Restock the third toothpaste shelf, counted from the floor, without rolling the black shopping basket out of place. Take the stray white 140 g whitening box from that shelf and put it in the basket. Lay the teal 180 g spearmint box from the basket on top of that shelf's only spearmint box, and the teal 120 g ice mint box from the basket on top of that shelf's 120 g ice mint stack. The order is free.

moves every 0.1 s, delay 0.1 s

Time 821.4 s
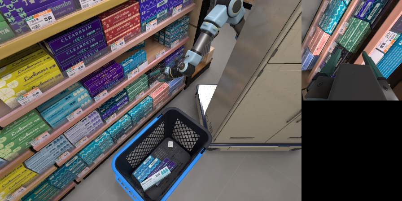C553 R501704451435564540431428503069e592606474

R499471525504515512500e504497497
R501471524504514512500
R504471524504514512500e503498498
R506470523504514512500e500500503
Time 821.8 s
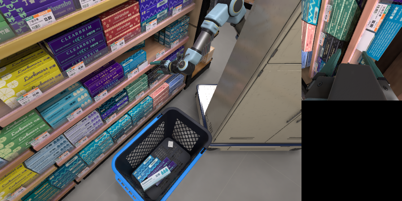C553 R501693461435550557446417513069e593604473

R509471523505515512500e500500503
R511471522505515512500
R512471521504514512500
R513471521504514512500
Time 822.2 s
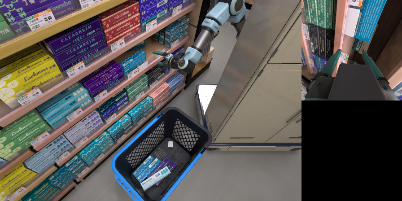C553 R504680471441536573466408517069e594604474

R514474519504514511500
R512477517504512510500
R510481512503509508500
R507486509502507506500
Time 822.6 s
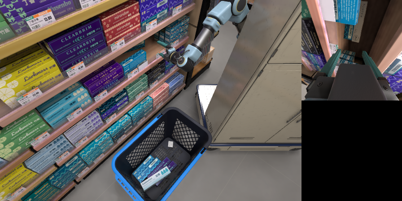C553 R509669479452523584485403518069e596603472

R504493505
hold
hold
R500499500
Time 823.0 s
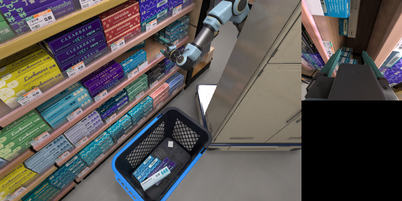C553 R511666482456519588491402517069e596602472

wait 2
R494502514501501501500
R487505529503502501500
R483507539504503502500
R482507541505503502500e484512514
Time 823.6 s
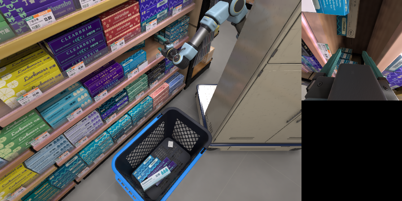C553 R507667490457516589493401514069e594604473

R481507541505502502500
R480508538504502501500
R480507532502501501500
R479507528
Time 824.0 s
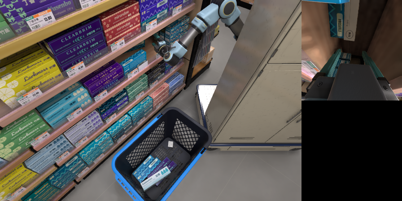C553 R498671506461510591495400508069e587609479

R481506522
R485505517
R492502510
hold
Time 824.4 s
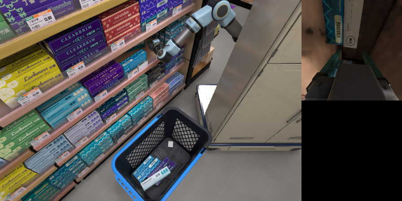C553 R490673515461509591496400508069e582614482

R500499500
hold
R500499501
R497500508501500500500
R494502516
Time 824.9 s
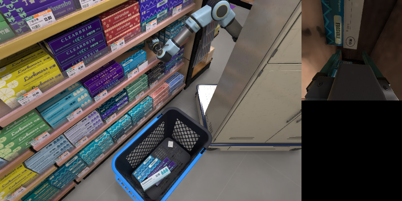C553 R489673515460509591496400508069e582614482

R492503519
R492502518
R493501512
R493500505
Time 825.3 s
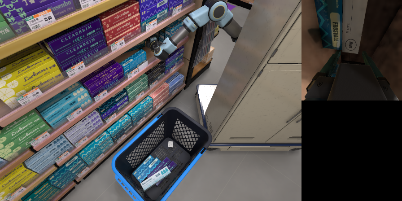C553 R486675523461508592496400507069e580616485

hold
R498500500
hold
hold
R500499500500500500489
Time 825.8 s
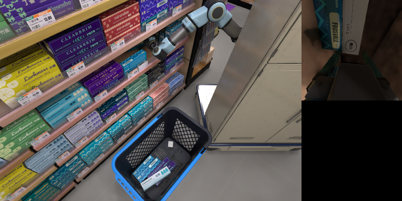C553 R484675524460508591496400507069e579617485

hold
hold
hold
R501498500500500501488
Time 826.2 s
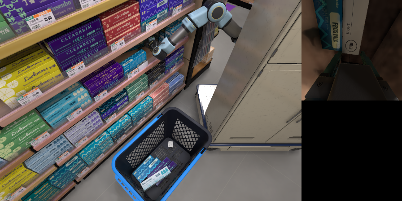C553 R484675524461508591496400507058e579617485

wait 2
R500499500
hold
R500499500500500500496
hold
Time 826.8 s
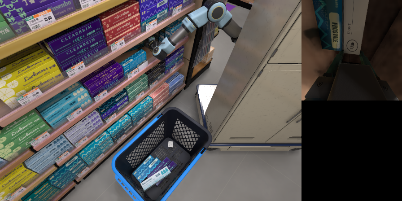C553 R484675523460508591496400507050e579617485

hold
R508499503e504496506
R514499507
R517499509
R517499508
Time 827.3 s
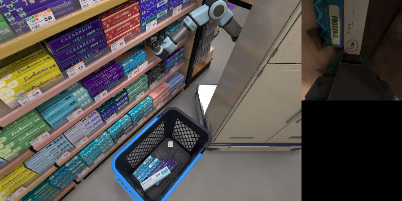C553 R487675525460508591496400507050e581616487

R516499507
R515498507
R509498505
hold
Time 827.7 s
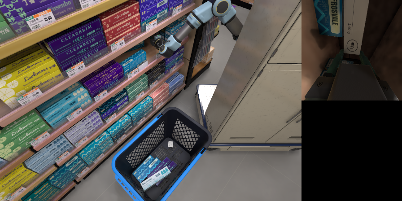C553 R494675528460508591496400507050e585612488

R501499500
R501499500
R501499500500500500519
hold
hold
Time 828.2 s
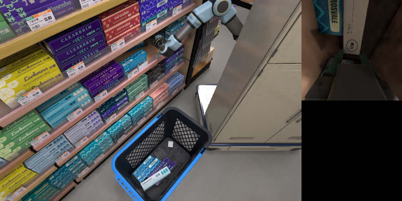C553 R494675529460508591496400507056e585611488

hold
hold
hold
R492499498501499501500
R483499496501498501500
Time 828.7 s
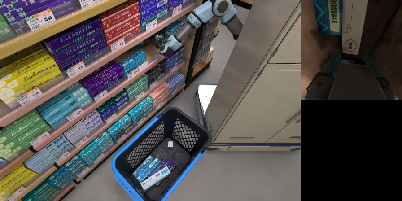C553 R494675529460508591496400507069e585611489

R480499495501498501500
R482499495501497501500
R486496495501498501500
R491493497501499501500
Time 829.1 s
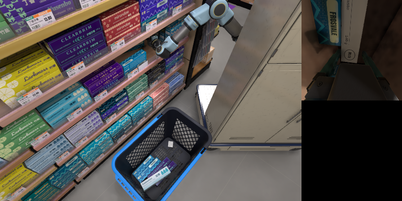C553 R487674527458506590497400506069e582615487

hold
R499497500
hold
hold
R501499500500499500477
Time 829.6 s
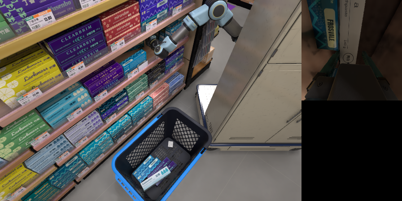C553 R484673526457505590498400505069e581616487

hold
hold
hold
hold
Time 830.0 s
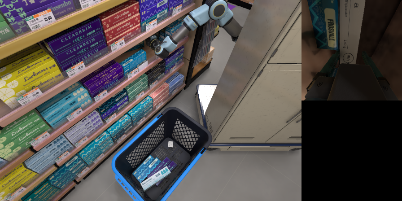C553 R484673526456505590498400505069e581615487

hold
hold
hold
hold
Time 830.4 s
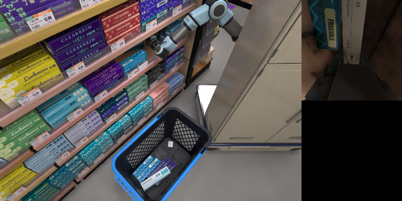C553 R484673526456505590498400505049e581615487

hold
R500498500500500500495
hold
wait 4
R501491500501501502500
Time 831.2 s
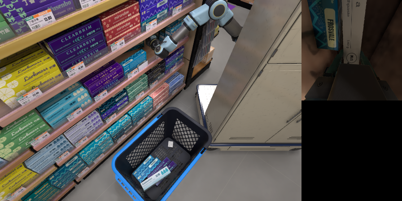C553 R484673526456505590497400505049e581615487

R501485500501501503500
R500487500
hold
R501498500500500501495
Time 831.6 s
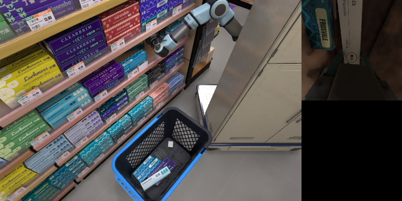C553 R484669526457504590499400504052e582614486

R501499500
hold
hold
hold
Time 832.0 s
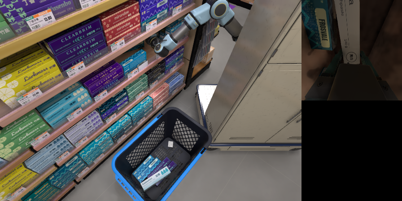C553 R484669526457503590500400504055e582614486

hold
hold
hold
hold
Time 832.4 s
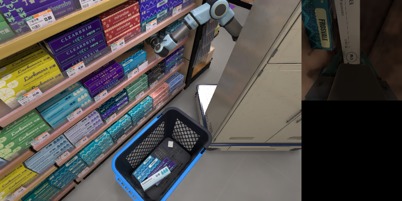C553 R484669526457503590500400504053e582614486

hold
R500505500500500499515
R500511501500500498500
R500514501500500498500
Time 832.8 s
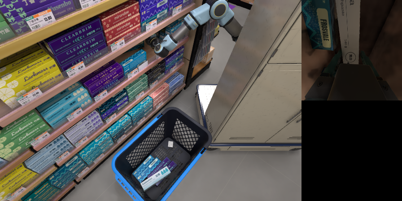C553 R484670526457504590499400504062e582614486

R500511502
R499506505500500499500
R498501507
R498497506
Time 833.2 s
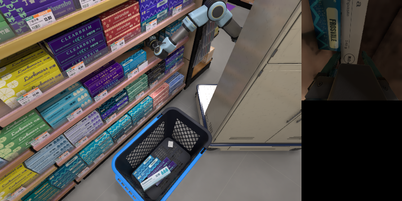C553 R484674527457505590497400504066e580617487

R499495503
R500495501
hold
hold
